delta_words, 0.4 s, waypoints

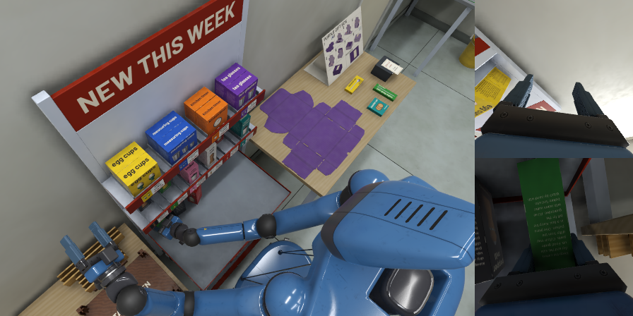R -279 1358 413, -80 41 45, -49 0 -87, 60. L -365 835 210, -67 -23 71, -42 -67 -62, 79. Base. Camera 2160, 6 87 48, 100 -7 0

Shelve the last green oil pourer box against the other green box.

R right 15 up 28 near 4 ccw 1 close 3 L right 0 B500500500
